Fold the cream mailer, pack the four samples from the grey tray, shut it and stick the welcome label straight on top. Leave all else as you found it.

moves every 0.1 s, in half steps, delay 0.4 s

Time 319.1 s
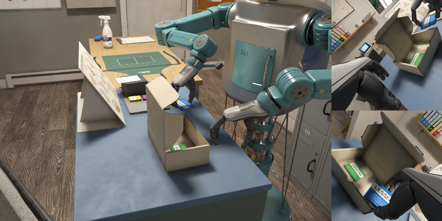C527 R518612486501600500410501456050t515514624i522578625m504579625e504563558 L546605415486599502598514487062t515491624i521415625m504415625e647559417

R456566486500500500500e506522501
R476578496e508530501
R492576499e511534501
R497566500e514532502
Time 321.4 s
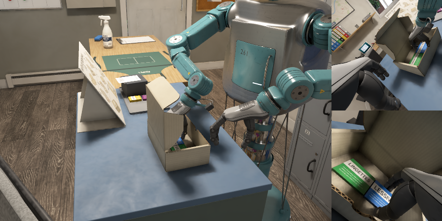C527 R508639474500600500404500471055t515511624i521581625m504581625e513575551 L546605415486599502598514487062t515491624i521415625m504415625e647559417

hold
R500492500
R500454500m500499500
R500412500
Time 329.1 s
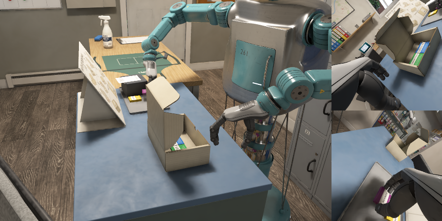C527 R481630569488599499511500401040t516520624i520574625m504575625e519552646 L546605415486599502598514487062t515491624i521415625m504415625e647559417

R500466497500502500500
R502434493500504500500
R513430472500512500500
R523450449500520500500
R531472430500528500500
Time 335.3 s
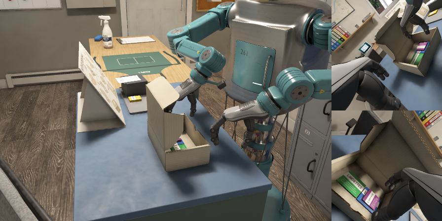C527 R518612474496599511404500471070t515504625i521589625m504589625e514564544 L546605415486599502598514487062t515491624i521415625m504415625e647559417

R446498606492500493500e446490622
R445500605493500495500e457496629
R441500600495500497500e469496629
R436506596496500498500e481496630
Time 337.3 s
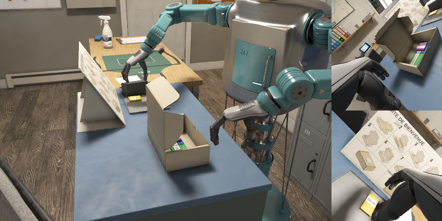C527 R464615565500600500405500470070t515504625i521589625m504589625e513551640 L546605416486599502598514487062t515491624i521415625m504415625e647559417

R496538498t500502500i500498500
R495572497500498500500t500507500i500495500m500497500e488512484
R493584498t500499500i500499500m500499500
R493574498t500499500i500501500
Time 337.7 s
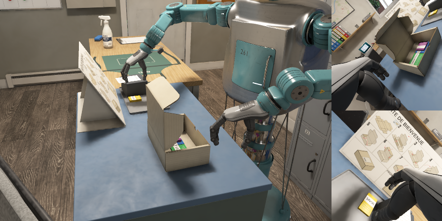C527 R464615565500600500405500470070t515504625i521589625m504589625e513551640 L546605415486599502598514487062t515491624i521415625m504415625e647559417

R497562500
R500548500
R500536500
R500528500
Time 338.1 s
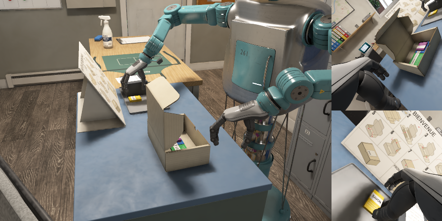C527 R463631564500600500405500469066t515506625i521587625m504587625e510555636 L545605415486599502598514487062t515491624i521415625m504415625e647559417

R500516500
hold
Rm500501500
hold
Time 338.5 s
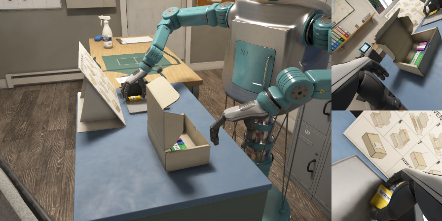C527 R463639564500600500405500469067t515506625i521588625m504587625e509558633 L546605415486599502598514487062t515491624i521415625m504415625e647559417

hold
Rt500504500i500495500m500495501
hold
Ri500495500m500495500
Rt500503500i500495500m500495500
Rt500503500i500495500m500495500
Rt500504500i500495500m500495500
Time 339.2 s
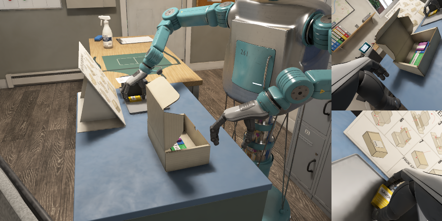C527 R463639564500600500405500469064t515507625i521585625m504586625e509558633 L546605415486599502598514487062t515491624i521415625m504415625e647559417

Rt500499500i501500500m500495500
Ri500501500m500495500
Rt501506500i500496500m500499500
Rt501515499i499491499m500498499
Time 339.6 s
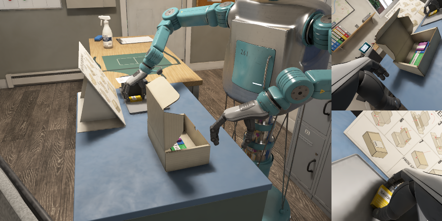C527 R463639564500600500405500469056t515509625i521579625m504580625e509558633 L546605415486599502598514487062t515491624i521415625m504415625e647559417

Rt501521498i500488498m500495499
hold
Rt501520498i500487498m500492499
hold
hold
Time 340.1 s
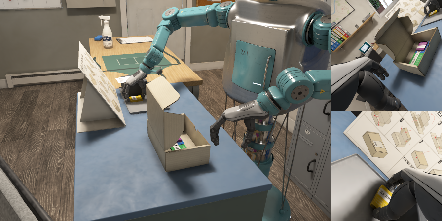C527 R463639564500600500405500469054t515510625i521578625m504579625e509558633 L546605415486599502598514487062t515491624i521415625m504415625e647559417

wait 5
R501502502
R501500502
R500494500
R500486500
R500476500
R500468500
R500456500
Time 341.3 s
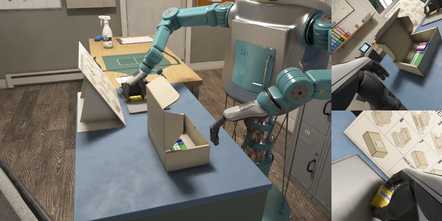C527 R463639564500600500405500469053t515510625i521577625m504578625e509558634 L546605415486599502598514487062t515491624i521415625m504415625e647559417

R500446500
R500454500
hold
R500494500
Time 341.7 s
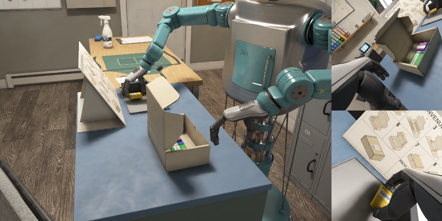C527 R463634564500600500405500469053t515510625i521577625m504578626e510557635 L546605415486599502598514487062t515491624i521415625m504415625e647559417

hold
hold
R500464497
R507432492
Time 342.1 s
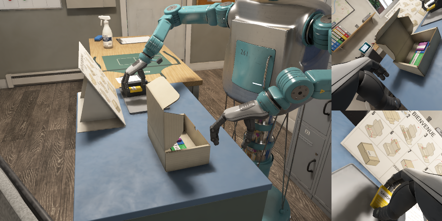C527 R463627564500600500405500469053t515510625i521577625m504578626e511554637 L546605415486599502598514487062t515491624i521415625m504415625e647559417

R522430473
R540452453e484488480
R550472437
R556486433
R558492431
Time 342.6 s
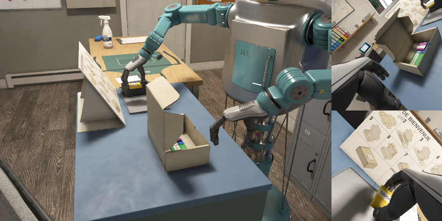C527 R464618563499600500405500469053t515510625i521577625m504578626e511552638 L546605415486599502598514487062t515491624i521415625m504415625e647559417

R557492430
R557492430
R559492430e469504425
R558492431e471500421
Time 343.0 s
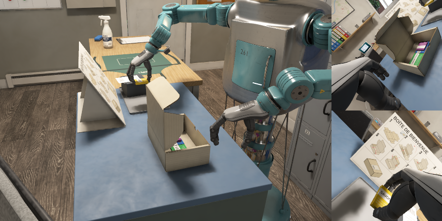C527 R473613552500600500405500469053t515510625i521577625m504578626e507552632 L546605415486599502598514487062t515491624i521415625m504415625e647559417

R558492431
R557492430
R557492430499502498500
R558492431
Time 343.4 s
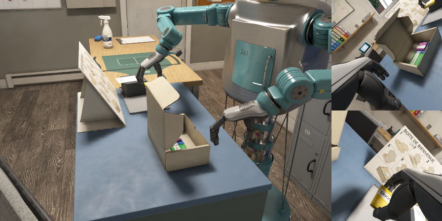C527 R485611538500600500405500469053t515510625i521577625m504578626e500553618 L546605415486599502598514487062t515491624i521415625m504415625e647559417

R558492431e497502403
R554496427e503500401
R549498423e510504403
R542502421e518508404
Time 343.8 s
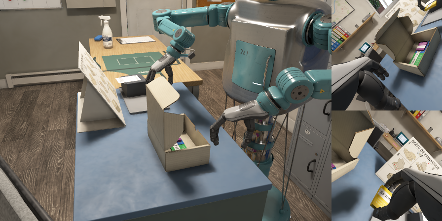C527 R496609523500600500405500470053t515510625i521577625m504578626e496555600 L546605415486599502598514487062t515491624i521415625m504415625e647559417

R537506417e522508409
R534508417
R534508417
R534506417
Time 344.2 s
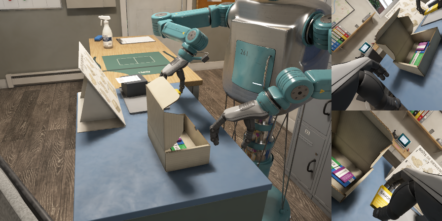C527 R509608506500600500405500470053t515510625i521577625m504578626e497556575 L546605415486599502598514487062t515491624i521415625m504415625e647559417

R534506417
R534508417e546500426
R534508417
R533506416498500501500
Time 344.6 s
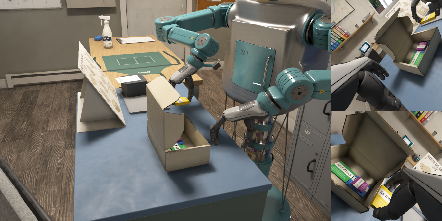C527 R516610489500600500405500470053t515510625i521577625m504578626e504558557 L546605415486599502598514487062t515491624i521415625m504415625e647559417

R529508418
R511514420
R487520426
R458528444
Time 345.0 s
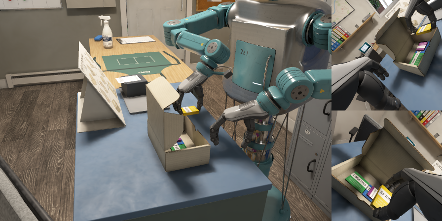C527 R523611471500600500405501470053t515510625i521577625m504578626e514559542 L546605415486599502598514487062t515491624i521415625m504415625e647559417

R440540466498500501500
R448560483
R467574490
R485574497
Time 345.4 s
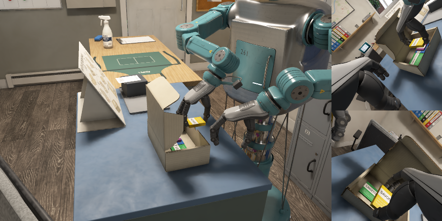C527 R525614457500600501404501470053t515510625i521577625m504578626e524560533 L546605415486599502598514487062t515491624i521415625m504415625e647559417

R494564499
R497550502
R498536501
R500520500
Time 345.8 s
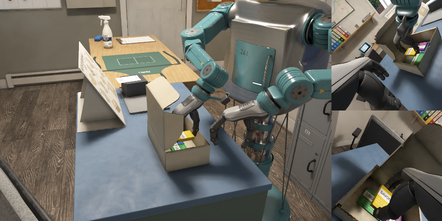C527 R515625452500600501404500471053t515510625i521577625m504578626e528565531 L545605415486599502598514487062t515491624i521415625m504415625e647559417

hold
hold
hold
Rt500511499i500494499m500497499 L501504517500504503500t500494500i500506500m500506500
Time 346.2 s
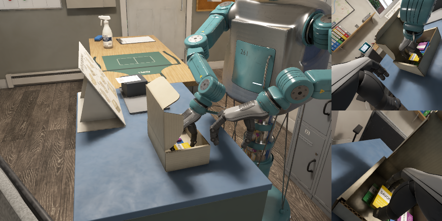C527 R514636452500600500404500470053t515510625i521577625m504578626e532571531 L546605415486599502598514487062t515491624i521415625m504415625e647559417

Rt500501500i500499500m500499500 L502508534501510507500t500489500i500512500m500511500
Rt500499500i500501500m500501500 L502510544502512509500t500488500i500512500m500512500
R500494500t500499500i500502500m500502500 L502510544503510508500t500489500i500512500m500512500
R500458500t500499500i500502500m500503500 L502510544502510506500t500490500i500504500m500505500
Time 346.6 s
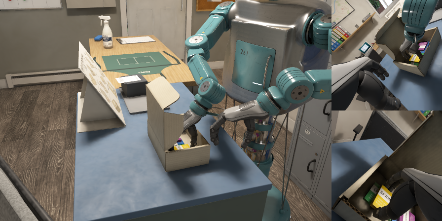C527 R515637452500600500405500470053t515510625i521577625m504578626e532571531 L546605416486599502598514487061t515491624i521416625m504415625e647559417

R501416502t500498500i500503500m500503500 L504510543502512506500t500497500i500504500m500505500
R512396503t500492500i500510500m500510500 L501510543502512509500t500497500i500503500m500504500
R527402509t500490500i500514500m500513500 L501510543502510509500i500502500m500502500
R555422518t500493500 L501512543502508509500t501490498i500506499m500503499
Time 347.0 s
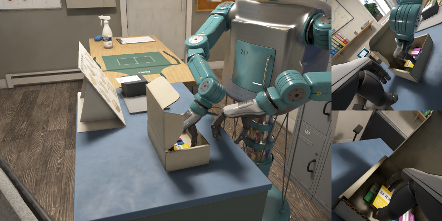C527 R515636452500600500404500470057t515508625i522580625m504580626e532571531 L546607425481598504596519480033t515478624i521430625m504430625e649560418

R572436527t500498500 L502514542505508509500t500499500i501500500m500501500
R564432533499502498500e482468506 L501518540504508512500t500493498i500504499m500503499
R540418537495502497500e468440515 L499518541504506512500t499503501i500498501m500500501
R512408541492500496500e457414526 L498520540504506512500
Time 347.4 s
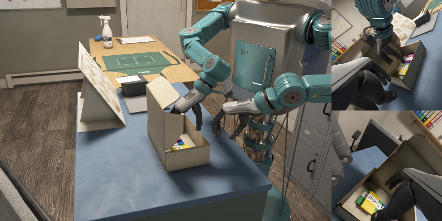C527 R518616453500600499404499470077t515499625i522592625m504592626e526563532 L546609434476597507593525473026t515474624i521433625m504433625e650561418

R495402542492500496500e458402534 L498520540504506512500m500499500
R487400541493500495500e463404540 L500524538506504513500
R481400538493500495500e468414546 L499524537507502515500
R469406532491500495500e470434549 L497524538507502515500
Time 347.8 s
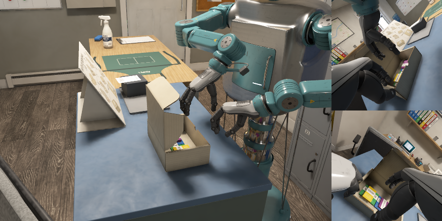C527 R530600460501600496404499471080t515499625i522594625m504594626e522556534 L546613442469594511589533469020t515470624i521435625m504435625e652564419

R453420522491500495500 L497526538504502515500
R429452497492500493500 L499526537504502515500
R409488475497500492500 L499526537506504513500
R397508464497500492500 L496526537506504513500
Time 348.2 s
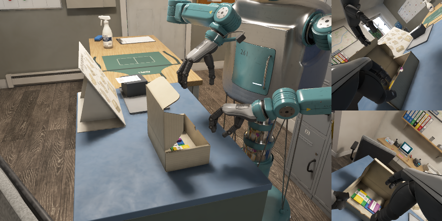C527 R526578468503599489404500471080t515499625i522594625m504594626e512534545 L545618451459590516584544469023t515472625i521434626m504435625e652568420

R396512462497498492500 L496526537506504513500e503548520
R396512462495498494500 L497526538507504515500e515576539
R406512465495500494500 L499524534506502513500e523584548
R440508476 L501516520502500509500e516554536
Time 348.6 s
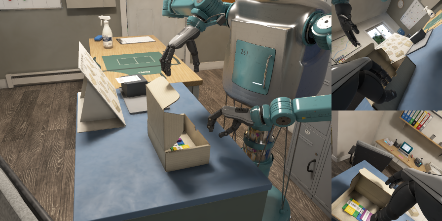C527 R509572465508599485405504470080t515499625i522594625m504594626e508534550 L544623459450585520578553468023t515472625i521434626m504434625e651573422

R477504490 L501506507e507520515
Le500502503
R500502500
hold
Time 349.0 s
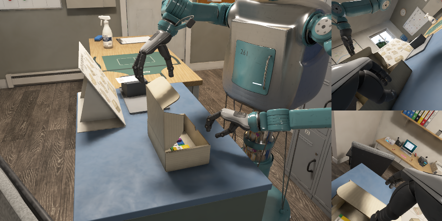C527 R492574459513598483405508470080t515499625i522594625m504594626e509536548 L543627466444579524573561469023t515472625i521434626m504434625e654585428

R499506498 L492506496
R502512499 L479518493e484524512
R502518499 L471522492e477528513
R499520498500498500500 L471516492e476520509
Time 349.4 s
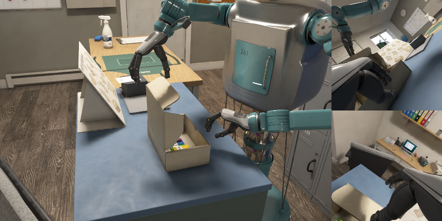C527 R490574458513598483405507470080t515499625i522594625m504594626e510537547 L543627466444579524573561469023t515472625i521434626m504434625e655587430

R497520500 L479506493e482510504
R497518500 Le493504501
R507520499
R523522500500500497500
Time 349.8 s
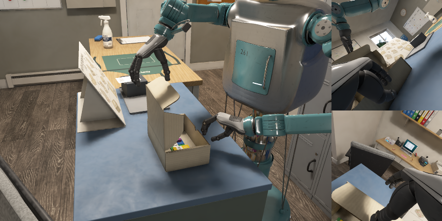C527 R490577458513598482405507470080t515499625i522594625m504594626e509538547 L539631465444579524573561469023t515472625i521434626m504434625e652591432

R535524503502498493500
R541526503503498490500e498506501
R540526502503498490500t501501500
R540526502502498493500
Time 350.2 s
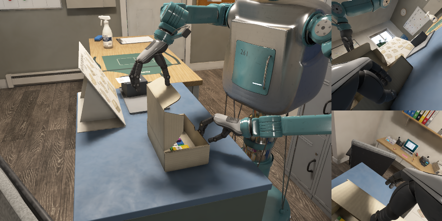C527 R491581458513598483405507469080t515499625i522594625m504594626e509540548 L537631464444579524573561469023t515472625i521434626m504435625e650592432

R540528502502498493500
R536530500503498490500
R534530498504498489500t501499499
R533532497504498489500t500499499
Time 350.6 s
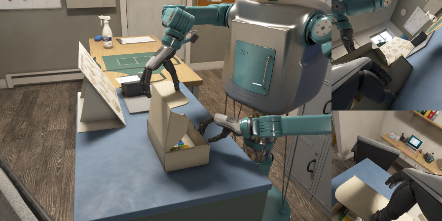C527 R499586459519597484406513468080t515500625i522594625m504594626e509542548 L537631464444579524573561469023t515472625i521434626m504435625e650592432

R533534497504496486500t500499500
R530538496505496483500i499499500
R527538499 Lm500499501
R528542500500500500500m500496500
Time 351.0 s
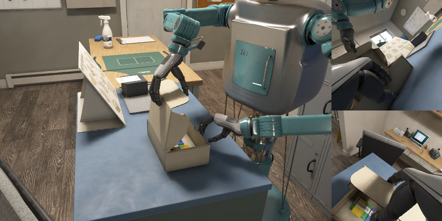C527 R508593459526596487408521467080t516500624i522595625m504595625e509546546 L537631464444579524573561469023t515472625i521434626m504435625e650592432

R531548501497502512500t501506501i500496501m500498500 L499502498
R532548502495506522500t500511502i500493502m500496501
R527542502493506521500t501513502i500491502e505510496
R516528500t502512502
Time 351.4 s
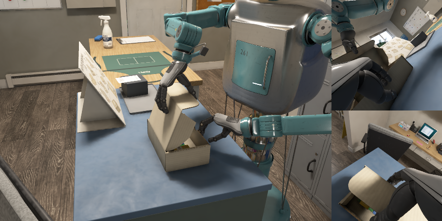C527 R513598458532594489410526466090t515494623i521598625m504599625e510549545 L537631464444579524573561469023t515472625i521434626m504435625e650592432

Rm500494501
hold
hold
hold
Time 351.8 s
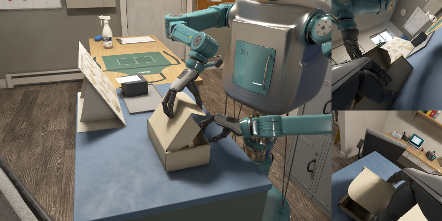C527 R517604459515597482405508468089t514495624i521598625m504601624e511551545 L537631464444579524573561469024t515472625i521434626m504434626e650593432

Lm500500499
Rt500504500m500497501 L498502497
Ri500497500
Rt499503500 Lm499499500
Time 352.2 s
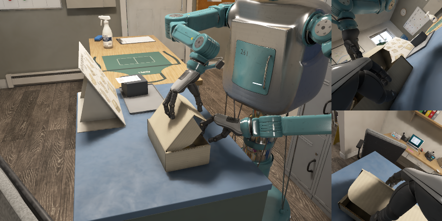C527 R518605459516597483406510468080t515500625i521593626m504597625e511552545 L537631464444579524573561469024t515472625i521434626m504434626e650593432

Rt499503500i501497500
Rt499502500m500499500 L500500497
Rt499501500i501499500 Lm500498501
Rt499499500i500501500m499500500 L519490498t500505500i500495500m500493501
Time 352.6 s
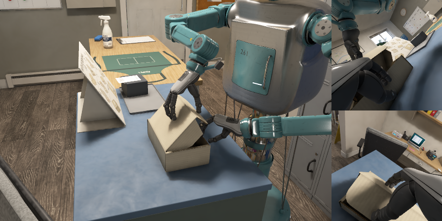C527 R518606459517597483406511468075t515503625i521591626m504595626e511552545 L537631464444579524573561469023t515472625i521434626m504435625e650593433

L553472496500498497500t500511500i500489500m500486501
Rt500499500m500501500 L564458475500498490500t500515500i500485500m500484500e553424463
Rt500499500i500501500 L548454439498500484500t501515500i500486500m500487500e534420463
L526456410499502480500e516432469
L515458399500502477500
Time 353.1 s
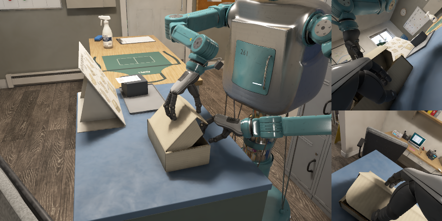C527 R518606459518597483406512468075t515503625i521591626m504595625e511552545 L538631464444579524573561469026t515473625i521433626m504432625e651592432

Rm500499500 L511458397498502478500
Rt500502500i500498500 L505460397497502477500
Rt499503500 L482470407497502480500
L444486422494502482500
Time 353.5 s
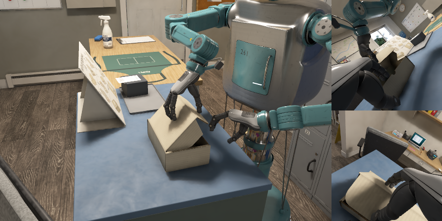C527 R518606459518597483406512468078t515501625i521592626m504596625e511552545 L549622453451584522579554469059t515490625i521416626m504416626e659577425

Rt499501500 L414500440492504486500
L400508451490504487500
R500502500i500500499 L397512457491504489500e368506505
Rt500501500 L392512458491502489500
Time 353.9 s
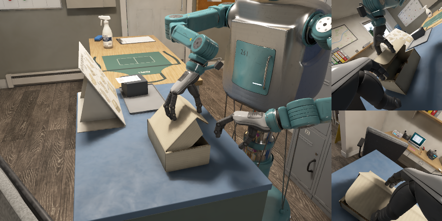C527 R518606459518597483406512468077t515502625i521592626m504596625e511552545 L548614430467592521586539467062t516492625i521415626m504415626e651573421

Rt500499500 L393514465490502490500
Ri500500501m500501500 L399518478491502492500
L410524502492502493500
L426534538
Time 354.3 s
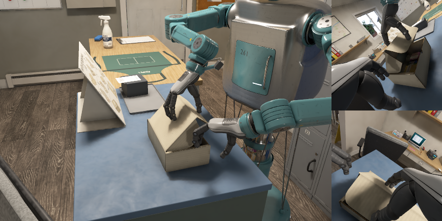C527 R518606459518597483406512468077t515501625i521591625m504596625e511552545 L528616419476595518588529462062t516492625i521415626m504415626e624575422

L442544562494500499500
Rt500502500m500499500 L462548561
Ri500499500 L477542549
Rt500503500 L494532535
